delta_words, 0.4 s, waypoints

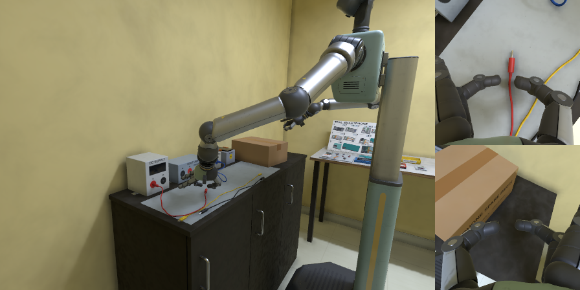R 463 209 1623, -75 61 24, 15 -21 97, 21, tips 0 -20 129, 23 102 129, 0 18 131, -23 103 129. L -51 373 944, -8 81 58, 99 13 -3, 18, tips 0 19 129, 23 -98 133, 0 -17 131, -23 -100 131. Base. Camera 1270, 0 20 98, 100 -1 0

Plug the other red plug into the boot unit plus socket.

R right 0 tipaway 0 open 1t500500500i500500500m500499500r500500500 L right 1 down 33 away 7 cw 1t500500500i500496496m500500500r500497497 B500500500
